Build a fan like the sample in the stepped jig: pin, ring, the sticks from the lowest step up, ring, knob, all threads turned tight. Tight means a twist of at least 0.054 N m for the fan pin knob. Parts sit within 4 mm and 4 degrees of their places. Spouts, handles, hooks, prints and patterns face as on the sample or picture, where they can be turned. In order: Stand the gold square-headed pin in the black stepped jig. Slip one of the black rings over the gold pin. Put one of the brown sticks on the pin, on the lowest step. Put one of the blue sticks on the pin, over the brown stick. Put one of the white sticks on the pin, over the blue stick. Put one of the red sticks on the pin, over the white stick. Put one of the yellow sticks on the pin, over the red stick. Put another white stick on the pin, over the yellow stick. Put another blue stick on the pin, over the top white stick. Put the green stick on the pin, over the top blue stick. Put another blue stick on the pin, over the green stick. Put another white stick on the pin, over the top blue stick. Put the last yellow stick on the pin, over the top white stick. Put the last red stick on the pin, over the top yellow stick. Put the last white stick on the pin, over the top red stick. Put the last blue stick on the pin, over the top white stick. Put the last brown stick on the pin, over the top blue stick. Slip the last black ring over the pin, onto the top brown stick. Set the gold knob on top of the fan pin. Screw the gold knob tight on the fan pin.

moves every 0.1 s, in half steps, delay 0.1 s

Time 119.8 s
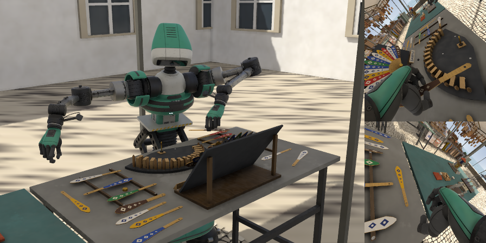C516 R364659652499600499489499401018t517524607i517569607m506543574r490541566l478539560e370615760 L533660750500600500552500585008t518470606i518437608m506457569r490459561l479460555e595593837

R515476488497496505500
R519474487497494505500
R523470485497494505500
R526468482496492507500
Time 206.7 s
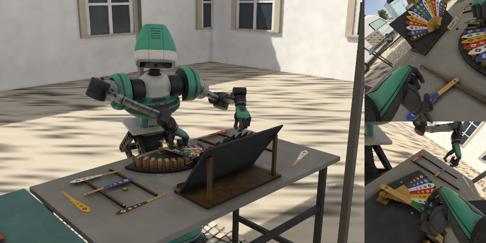C516 R490673722491599512576499565008t518530606i518562608m506543569r490541561l479540555e402597714 L573671775486599494472501596017t517476606i517431608m506456574r490460565l479461560e554653878

R497502503 L528564513501484498500
R501502504 L509546504
R502502501 L500524500
R501500498
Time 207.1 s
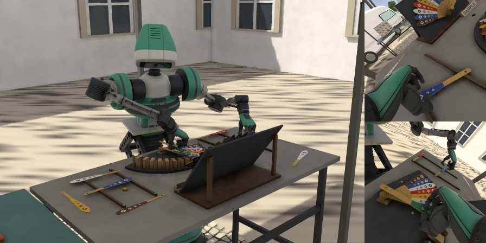C516 R490673723491599512576499565008t518530606i518562608m506543569r490541561l479540555e402597714 L576680777487599494465501594017t517476606i517431608m506456574r490460565l479461560e550656880

hold
hold
hold
R498512501500498500500 L498516501e497498505
R498524501 L496534499500498500500e492500508
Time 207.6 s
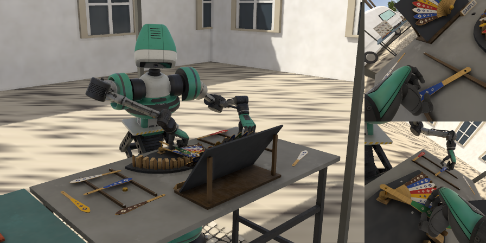C516 R490673722491599512576499565008t518530606i518562608m506543569r490541561l479540555e402597714 L576681777487599494465501594017t517476606i517431608m506456574r490460565l479461560e549656880

R498530501 L496538501
R499526498 L498530501
R499516498 L498518501
R500506500
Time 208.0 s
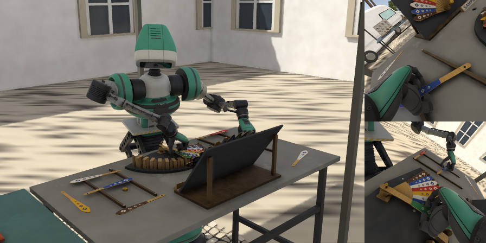C516 R489679722491599512575499566008t518530606i518562608m506543569r490541561l479540555e403600713 L576688777487599494464501593017t517476606i517431608m506456574r490460565l479461560e548657881

hold
hold
hold
R500500500t499500500i500498499 Lt501495500i501505500
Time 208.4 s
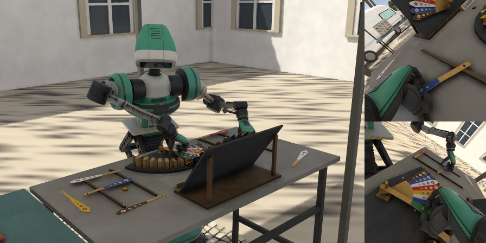C516 R490679722491599512576499566008t518530606i518562608m506543569r490541561l479540555e403600713 L575688777487599494464501593017t517476606i517431608m506456574r490460565l479461560e548657881

R500502500t499500500i500499500
Rt500499500i500501500 Li501505500
R500496500t500498500i500502500 Lt500498500i500505500
R498474499t500497500i500503500 Li500505500
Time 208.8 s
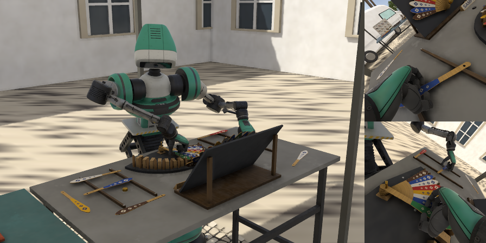C516 R490680722491599512576499566009t517529606i518563608m506543569r490541561l479540555e403600713 L575688777487599494464501593010t518471606i518436608m506456574r490460565l479461560e548657881

R492448494t500495500i499507500m500500502r500500502l500500501 Lt500498500i500503500
R468428473497506497500t500497500m500500503l500499502 Lt500500499i501502498l500500499
R439422450495510495500m500500504l500498503e421468523 Lm500500498r500499498l500500498
R414442428493514496500m500500503r500500502e408484527 Lt500498499i500504499m500500497r500500497l500500497
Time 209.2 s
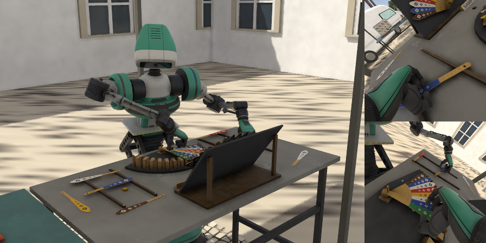C516 R485669719493599511577499564017t517524606i517569608m506543571r490541563l478540557e393595716 L576688777487599494464501593009t518471606i518438608m506456574r490460565l479461559e548656881

R401468417493516496500m500500502r500500502l500500502e408502529 L500496500i500503500m500500497
R395486412491516496500r500500502 L500476500m500500497r499500497l501499498
R398486414490516494500 L499450498
R406486422491516496500m500500501r500499501l501500501 L492416494500504500500m500500498r500499498l500499499
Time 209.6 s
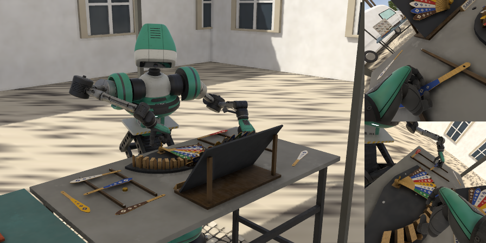C516 R465662702497600505584499555017t517524607i517570608m506543573r490541565l478539559e375596722 L575685777487599494464501593008t518470607i518438608m506456570r490460562l479460556e549656881

R418490433493514498500r500499501 L480396487500510500500
R441492450494508500500 L447412467500524500500
R461496465496506499500 L417448446500536500500
R483498482 L397478433500546500500
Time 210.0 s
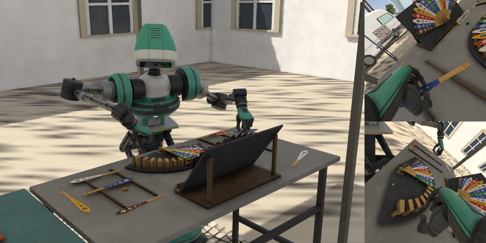C516 R450660690500600500588500548017t517524607i517570608m506543574r490540566l479539560e367599727 L568668772487599495475501597008t518470607i518438608m506456568r490459561l478460555e559649875

R494498493 L395494433500546500500
L420502449501536502500e560422461
L447504467499524502500e540434472
L462502475499516502500
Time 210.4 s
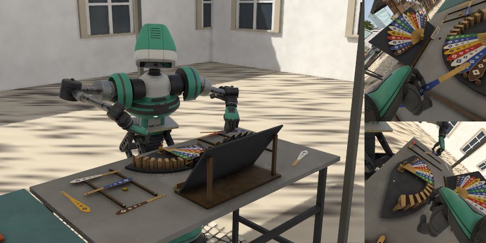C516 R449660688500600500589500547017t517524607i517570608m506543574r490540566l479539560e366600727 L550666761487599500503500600008t518470607i518438608m506456568r490459561l478460555e572634866

L467500478499514502500e524444475
L469500479498514501500e516478475
L469502477498514501500e508528467
L452504468499522502500
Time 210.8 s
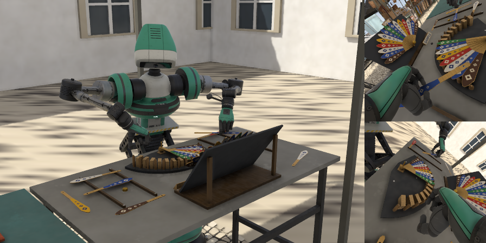C516 R449660688500600500588500547017t517524607i517570608m506543574r490540566l479539560e366600727 L543666757486599501514501599008t518470607i518438608m506456568r490459561l478460555e575629860

L422504449499534502500
L395502433500544500500
L385502428500550500500
L385502428500550500500
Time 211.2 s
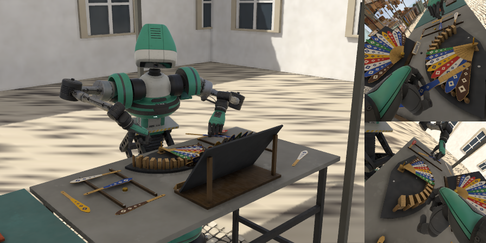C516 R449660688500600500588500547017t517524607i517570608m506543574r490540566l479539560e366600727 L526667746487599505538501592008t518470607i518438608m506456568r490459561l478460555e572650835

L387502429498548501500
L388500431498548501500
L390502430498548501500
L397502435498544501500
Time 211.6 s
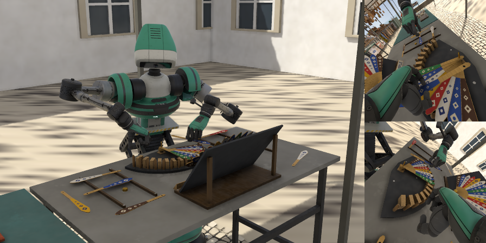C516 R449660688500600500589500547017t517524607i517570608m506543574r490540566l479539560e366600727 L503668732489599509568501573008t518470607i518438608m506456568r490459561l478460555e561656807

L410502444499538502500
L430500457499530502500
L450500470499520502500
L472500483498512501500
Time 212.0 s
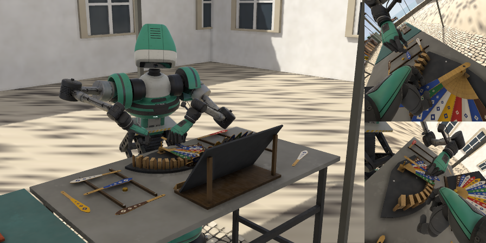C516 R449660688500600500589500547017t517524607i517570608m506543574r490540566l479539560e366600727 L485668722492599512585501553008t518470607i518438608m506456568r490459561l478460555e551654791

L490500492
hold
hold
hold
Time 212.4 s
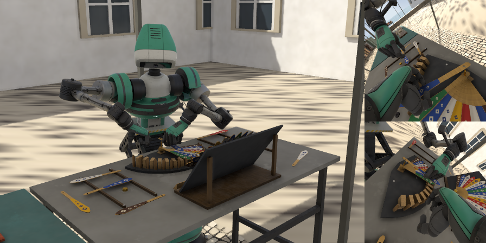C516 R449660688500600500589500547017t517524607i517570608m506543574r490540566l479539560e366600727 L483668720492599511587501550008t518470607i518438608m506456568r490459561l478460555e549654790

hold
L504508501501500502500
L507516502
L507516502501500502500
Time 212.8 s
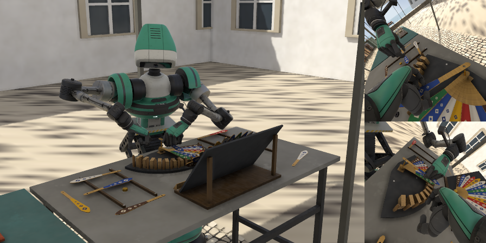C516 R449660688500600500589500547017t517524607i517570608m506543574r490540566l479539560e366600727 L484670720491599511586502550008t518470607i518438608m506456568r490459561l478460555e550655791

L502510501
L498508501
L496508501
L498506499
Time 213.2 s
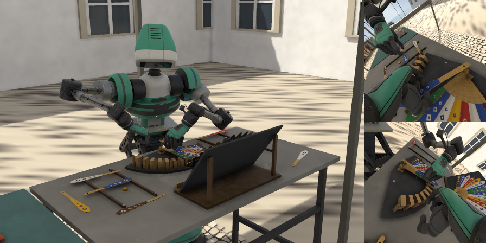C516 R449660688500600500589500547017t517524607i517570608m506543574r490540566l479539560e366600727 L484672720491599512586502550008t518470607i518438608m506456568r490459561l478460555e550656792

L501504498
L502502501
L502502506
L497500503
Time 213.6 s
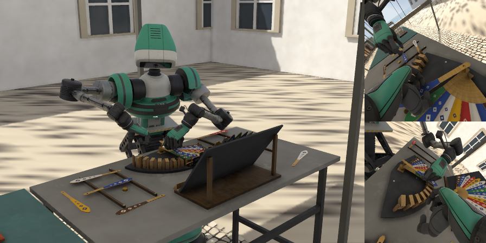C516 R449660688500600500589500547017t517524607i517570608m506543574r490540566l479539560e366600727 L484673721491599511586502550008t518470607i518438608m506456568r490459561l478460555e550656792

L496500499
hold
L500502500
hold
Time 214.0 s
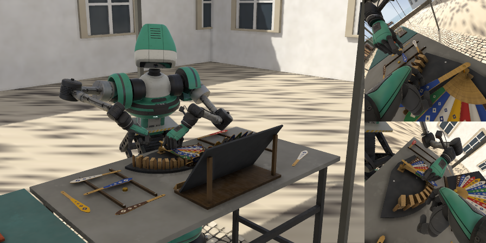C516 R449660688500600500589500547017t517524607i517570608m506543574r490540566l479539560e366600727 L483673720491599511586502550008t518470607i518438608m506456568r490459561l478460555e549656792

L502500501
hold
hold
hold
L500510500
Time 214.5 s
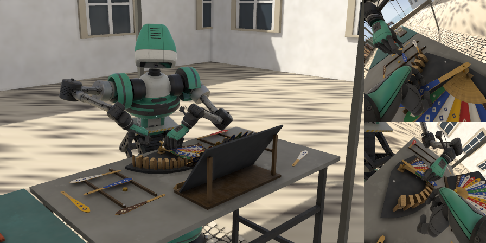C516 R449660688500600500589500547017t517524607i517570608m506543574r490540566l479539560e366600727 L484673721491599511586502550008t518470607i518438608m506456568r490459561l478460555e550656792

L500522500502500499500
L500528500
L500524500
L500514500500502500500
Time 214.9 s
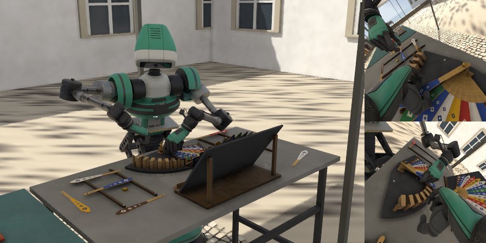C516 R449660688500600500589500547017t517524607i517570608m506543574r490540566l479539560e366600727 L484678720491599512586501550008t518470607i518438608m506456568r490459561l478460555e549658793

hold
L500500500
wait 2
Lt500499500i500501500
L500500500t500501500i500499500
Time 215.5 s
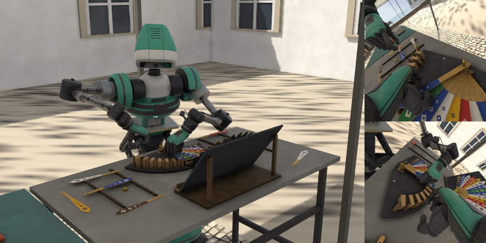C516 R449660688500600500589500547017t517524607i517570608m506543574r490540566l479539560e366600727 L484679720491599512587501550008t518470607i518438609m506456568r490459561l478460555e549658793

Lt500502500
L500498500t500503500i500498499
L502476501500498500500t500503500i500495500m500500501r500500501
L511452501500496500500t499505500i499493500m500500503r500500502l500500502
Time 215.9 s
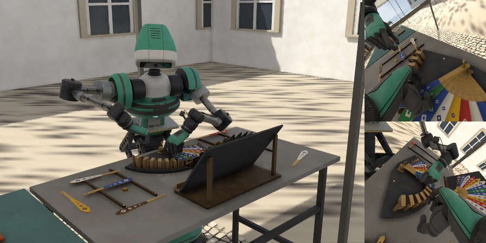C516 R449660688500600500589500547017t517524607i517570608m506543574r490540566l479539560e366600727 L484677720491599512587501550012t518473607i518436608m506456568r490459561l478460555e549658793

L543436505500484500500t499503500m500500504r500501503
L577436508500472500500m500500504r500501503
L609456512500460500500i500499499m500500503r500500502l500500502
L626482513500454500500r500500502
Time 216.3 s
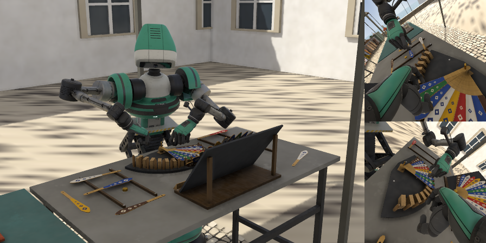C516 R449660688500600500589500547017t517524607i517570608m506543574r490540566l479539560e366600727 L498666721489599510576502564018t517476607i517430608m506456573r490460564l478460558e557654798

L632498514500450500500
L632500514500450500500l501501501
L630500514502452499500r500500501
L630500514501452498500
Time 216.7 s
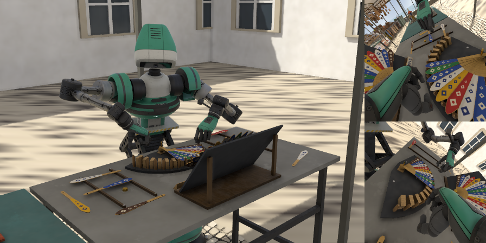C516 R449660688500600500589500547017t517524607i517570608m506543574r490540566l479539560e366600727 L525666724486599506549502587018t517476607i517430607m506456574r490460566l479461559e567653814

L630500512499452498500
L630500514499452498500
L630500514500450500500
L630498514500450500500
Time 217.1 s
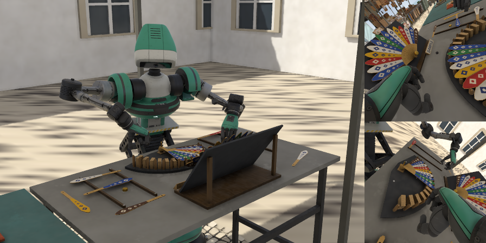C516 R449660688500600500589500547017t517524607i517570608m506543574r490540566l479539560e366600727 L552666726485599501516502599018t517476607i517430607m506456574r490460566l479461559e572649827

L630500514501452498500e517476539
L630498512501452498500e515476531
L628500513499450498500
L628498513499450498500
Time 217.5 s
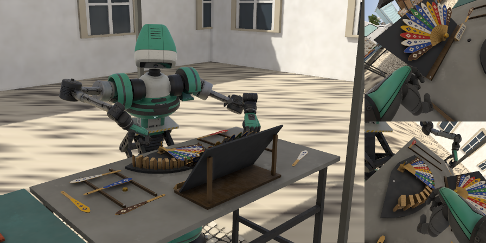C516 R449660688500600500589500547017t517524607i517570608m506543574r490540566l479539560e366600727 L579666728485599496481501598018t517476607i517430607m506456574r490460566l479461559e575645834

L628500515499450498500
L630498512499452498500
L630500512499452498500
L628500513499450498500
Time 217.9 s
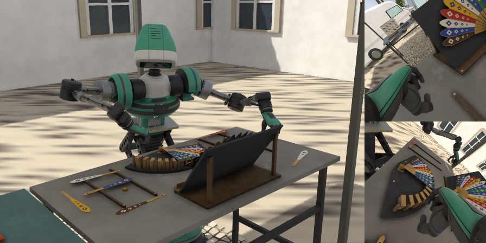C516 R449660688500600500589500547017t517524607i517570608m506543574r490540566l479539560e366600727 L606666730488599491449501586018t517476607i517430607m506456574r490460566l479461559e575643833

L628502513502450499500
L625504512502452499500
L621522511501454498500
L610544509499458498500
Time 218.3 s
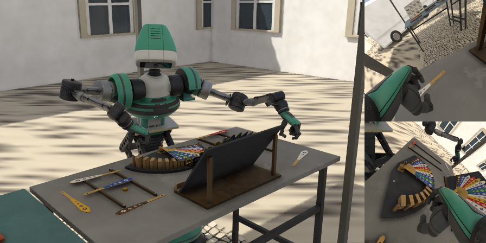C516 R449660688500600500589500547017t517524607i517570608m506543574r490540566l479539560e366600727 L632667733491599489423500564018t517476607i517430607m506456574r490460566l479461559e576640825

L579564508499468498500
L547574504501480498500
L518566499
L505546496
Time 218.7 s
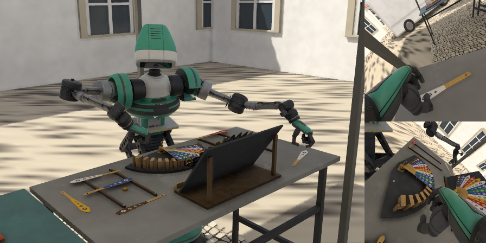C516 R449660688500600500589500547017t517524607i517570608m506543574r490540566l479539560e366600727 L644681734493599488414500550018t517476607i517430607m506456574r490460566l479461559e574642819

L498522499499500498500
L498508501
hold
hold
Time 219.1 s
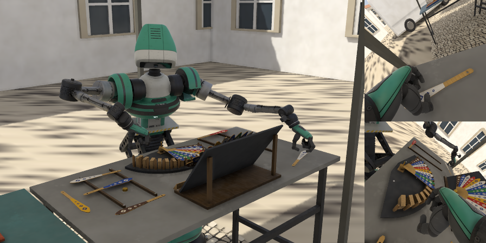C516 R449660688500600500589500547017t517524607i517570608m506543574r490540566l479539560e366600727 L644684734494599487414501550018t517476607i517430607m506456574r490460566l479461559e573643819

hold
L493516498
L489530499500502500500
L489536499
L496528501
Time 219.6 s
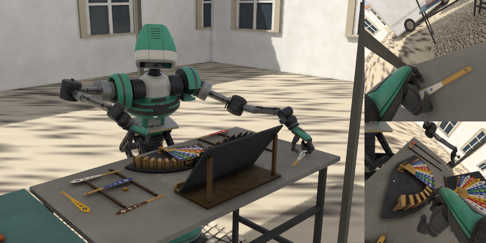C516 R449660688500600500589500547017t517524607i517570608m506543574r490540566l479539560e366600727 L643688733494599488414501551018t517476607i517430607m506456574r490460566l479461559e572645819

L498518501
hold
hold
R500500500
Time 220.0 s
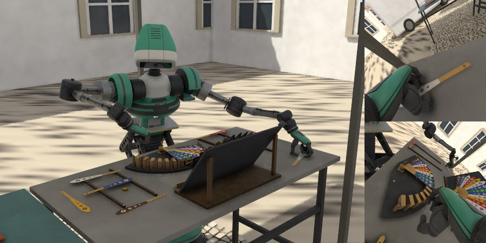C516 R449660688500600500589500547017t517524607i517570608m506543574r490540566l479539560e366600727 L642691733493599488414501551018t517476606i517430607m506456574r490460566l479461559e572646819

hold
Lt501500500
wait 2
Lt501495500i501505500
Li500505500
Li500505500
Li500505500
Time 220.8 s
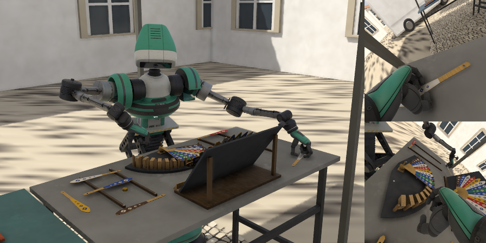C516 R449660688500600500589500547017t517524607i517570608m506543574r490540566l479539560e366600727 L642691733493599488414501551011t518472606i517435607m506456574r490460566l479461559e572646819

Li501505500
Lt500498500i501505500
Lt499501500i500501500
L500502500t499500499i500501499m500500498r500500498l500500498
Lt500499499m500500497r500500497
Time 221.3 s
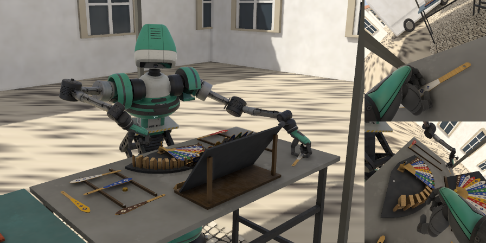C516 R449660688500600500589500547017t517524607i517570608m506543574r490540566l479539560e366600727 L642691733494599487414501551009t518472606i518438608m506456574r490460566l479461559e572646819

Lt500497499i500503499m500500497l500500497
Lm500500497r500500497
Lm500500497l500499498
Lr499499498
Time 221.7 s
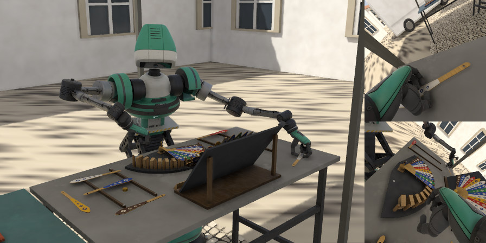C516 R448660688500600500589500547017t517524607i517570608m506543574r490540566l479539560e366600727 L642691733494599487414501551009t518471606i518437608m506456570r491460562l479461556e572646819

hold
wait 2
L502488499
L502464499e508484506
L498426501500502500500e513474511
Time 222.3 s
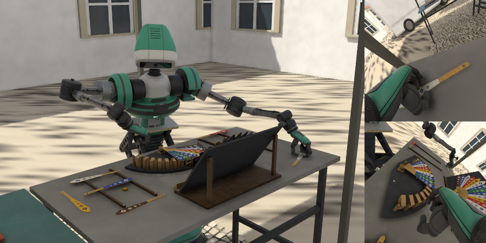C516 R449660688500600500589500547017t517524607i517570608m506543574r490540566l479539560e366600727 L642689733493599488414501551008t518470606i518437608m506456568r490459561l478460555e573645819

L493390504500506500500e516466512
L470386510500524500500e516470529
L437410521501550498500
L409446531503572497500
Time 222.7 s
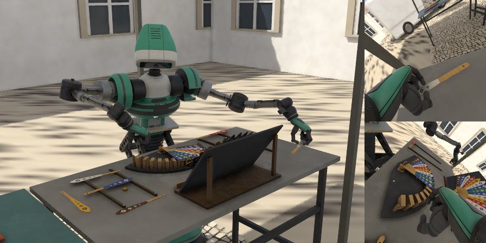C516 R449660688500600500589500547017t517524607i517570608m506543574r490540566l479539560e366600727 L638669735493599488420501560008t518470606i518437608m506456568r490459561l478460555e576639826

L396474537504584499500
L392488538504588499500
L392492536503588497500
L390494536501588498500
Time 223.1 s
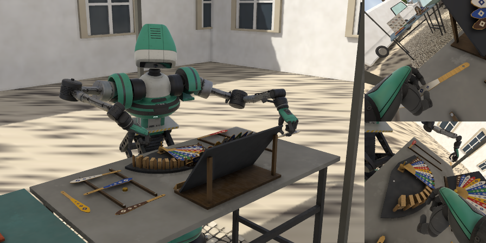C516 R449660688500600500589500547017t517524607i517570608m506543574r490540566l479539560e366600727 L617664742492600496466501594008t518470606i518437608m506456568r490459561l478460555e577639840

L390494536501588498500
L390494536501588498500
L390494536499588498500
L388494537499588498500
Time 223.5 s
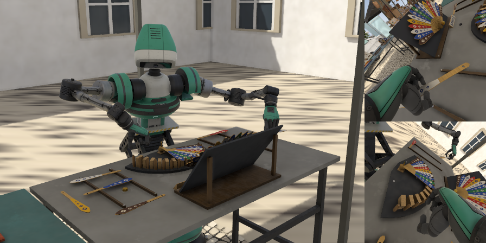C516 R449660688500600500589500547017t517524607i517570608m506543574r490540566l479539560e366600727 L595662750495600501527500596008t518470606i518437608m506456568r490459561l478460555e576638846

L388494539499588498500
L390492538499588498500
L390494538498588501500
L395494535498582501500
